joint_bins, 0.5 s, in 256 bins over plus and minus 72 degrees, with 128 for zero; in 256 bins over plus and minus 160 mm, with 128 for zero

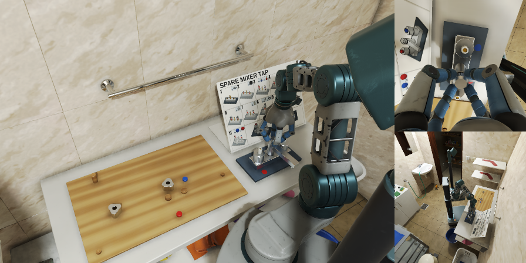R joints 119 -64 14 113 0 53 -166, 181 -429 127, 0 0 -100, -36 93 0, 29, tips 0 -23 158, 25 0 158, 0 25 158, -24 0 157. Torso joints 595. Base. Camera 55 463 916, 34 -66 -67, -88 -47 2

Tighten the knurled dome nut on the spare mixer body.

127 129 128 129 128 128 211 17 128 140 122 109 128 118 128 108 119 144 128 119 129 128 128 128
